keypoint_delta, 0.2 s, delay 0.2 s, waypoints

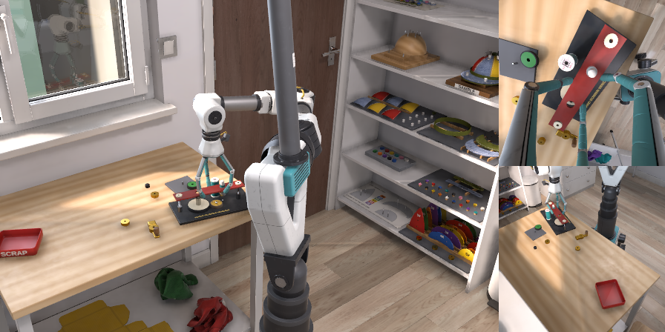R -122 997 1631, -2 100 3, 40 4 -92, 68, tips 0 -27 202, 39 26 200, -39 26 200. Base. Camera 1854, 0 49 87, 100 -1 0

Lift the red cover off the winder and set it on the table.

R441460501492501478504499518t500507499i500497500m500497500 B500499500
